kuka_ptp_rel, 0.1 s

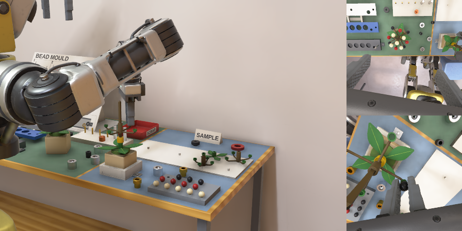R joints 110 4 -111 78 -66 76 -81, 462 26 142, 1 0 -100, 52 85 1, 14. L joints 153 40 -124 76 132 -113 31, 399 280 442, 0 0 -100, 0 -100 0, 110. Torso joints 351. Base. Camera -400 -930 527, 71 65 -28, 67 -74 0

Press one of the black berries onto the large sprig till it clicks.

R: PTP_REL {A1 0.05, A2 0.10, A3 -0.03, A4 0.29, A5 -0.10, A6 -0.12, A7 0.18}
R: GRIP(25.6)
L: PTP_REL {A1 0.19, A2 0.12, A3 0.03, A4 0.22, A5 0.04, A6 -0.04, A7 0.13}
